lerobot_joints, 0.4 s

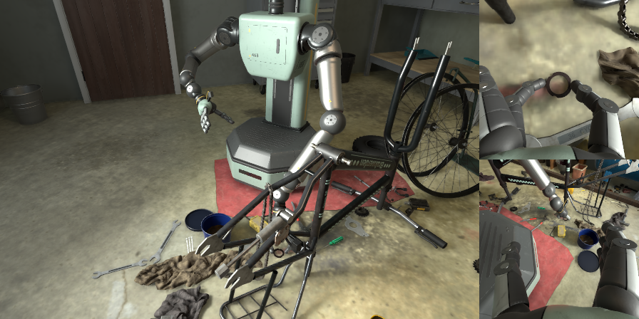R joints -24 61 -6 133 -41 5 119, 344 -121 406, 26 84 -47, 97 -22 12, 126, tips 0 -75 145, 23 74 147, 0 74 147, -23 74 147. L joints 33 29 -87 53 -6 -40 -148, 546 323 19, 46 27 -84, 58 -81 6, 41, tips 0 28 145, 23 -103 129, 0 -30 147, -23 -103 129. Torso joints 249. Camera 1340 685 1002, -70 -49 -53, -56 83 -2
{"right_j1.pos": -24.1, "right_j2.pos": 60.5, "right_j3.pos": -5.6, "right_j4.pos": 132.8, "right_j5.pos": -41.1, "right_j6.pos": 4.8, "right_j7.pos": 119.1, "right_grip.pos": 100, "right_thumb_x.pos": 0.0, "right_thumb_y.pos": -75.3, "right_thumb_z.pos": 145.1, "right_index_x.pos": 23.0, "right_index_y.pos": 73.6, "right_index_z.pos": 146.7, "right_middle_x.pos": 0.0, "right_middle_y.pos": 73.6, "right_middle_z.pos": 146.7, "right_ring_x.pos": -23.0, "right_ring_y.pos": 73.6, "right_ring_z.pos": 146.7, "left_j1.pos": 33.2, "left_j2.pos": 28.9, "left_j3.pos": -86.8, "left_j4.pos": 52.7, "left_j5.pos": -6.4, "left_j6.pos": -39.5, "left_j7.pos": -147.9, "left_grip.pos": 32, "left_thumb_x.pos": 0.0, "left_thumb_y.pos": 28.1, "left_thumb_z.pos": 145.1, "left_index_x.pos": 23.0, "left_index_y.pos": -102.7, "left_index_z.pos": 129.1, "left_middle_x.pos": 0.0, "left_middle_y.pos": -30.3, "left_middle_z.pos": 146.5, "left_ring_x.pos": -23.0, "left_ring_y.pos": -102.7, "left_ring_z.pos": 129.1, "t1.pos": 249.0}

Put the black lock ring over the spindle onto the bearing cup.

{"right_j1.pos": -24.0, "right_j2.pos": 60.5, "right_j3.pos": -5.6, "right_j4.pos": 132.8, "right_j5.pos": -41.1, "right_j6.pos": 4.8, "right_j7.pos": 119.1, "right_grip.pos": 100, "right_thumb_x.pos": 0.0, "right_thumb_y.pos": -75.3, "right_thumb_z.pos": 145.1, "right_index_x.pos": 23.0, "right_index_y.pos": 73.6, "right_index_z.pos": 146.8, "right_middle_x.pos": 0.0, "right_middle_y.pos": 73.6, "right_middle_z.pos": 146.8, "right_ring_x.pos": -23.0, "right_ring_y.pos": 73.6, "right_ring_z.pos": 146.8, "left_j1.pos": 33.1, "left_j2.pos": 28.9, "left_j3.pos": -86.8, "left_j4.pos": 52.7, "left_j5.pos": -6.3, "left_j6.pos": -39.3, "left_j7.pos": -147.8, "left_grip.pos": 21, "left_thumb_x.pos": 0.0, "left_thumb_y.pos": 20.5, "left_thumb_z.pos": 145.1, "left_index_x.pos": 23.0, "left_index_y.pos": -102.3, "left_index_z.pos": 129.5, "left_middle_x.pos": 0.0, "left_middle_y.pos": -23.3, "left_middle_z.pos": 146.6, "left_ring_x.pos": -23.0, "left_ring_y.pos": -102.4, "left_ring_z.pos": 129.3, "t1.pos": 248.9}
